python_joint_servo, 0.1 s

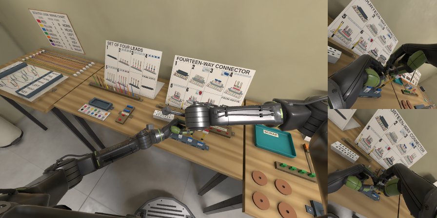R joints 83 28 -99 120 43 -98 107, 436 -89 941, -1 -8 -100, 97 -26 2, 2, tips 15 38 124, 24 56 125, 6 55 125, -10 43 56, -22 42 51. L joints 27 26 -63 88 -12 14 133, 438 -86 908, -17 -98 -5, -98 17 -5, 0, tips 15 -40 124, 24 -52 125, 5 -51 125, -10 -43 56, -22 -42 51. Torso joints 460. Base. Head 6 49. Camera 101 8 1426, 65 7 -75, 10 -99 0
right.servo_j([1.448, 0.490, -1.734, 2.095, 0.757, -1.717, 1.863])
right.gripper.move(0.002)
right.move_thumb(0.015, 0.038, 0.124)
right.move_index(0.024, 0.056, 0.125)
right.move_middle(0.006, 0.055, 0.125)
right.move_ring(-0.010, 0.043, 0.056)
right.move_little(-0.022, 0.042, 0.051)
left.servo_j([0.479, 0.460, -1.097, 1.539, -0.202, 0.240, 2.329])
left.gripper.move(0.000)
left.move_thumb(0.015, -0.040, 0.124)
left.move_index(0.024, -0.052, 0.125)
left.move_middle(0.005, -0.051, 0.125)
left.move_ring(-0.010, -0.043, 0.056)
left.move_little(-0.022, -0.042, 0.051)
torso.move(0.460)
base.move(0.000, 0.000, 0.000)
head.move(0.104, 0.850)

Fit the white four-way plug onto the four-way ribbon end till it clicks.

right.servo_j([1.430, 0.538, -1.725, 2.130, 0.719, -1.669, 1.886])
right.gripper.move(0.000)
right.move_thumb(0.017, 0.059, 0.116)
right.move_index(0.022, 0.047, 0.122)
right.move_middle(0.005, 0.045, 0.120)
right.move_little(-0.022, 0.042, 0.052)
left.servo_j([0.482, 0.463, -1.098, 1.545, -0.201, 0.235, 2.331])
left.move_thumb(0.019, -0.059, 0.116)
left.move_index(0.022, -0.045, 0.122)
left.move_middle(0.005, -0.040, 0.119)
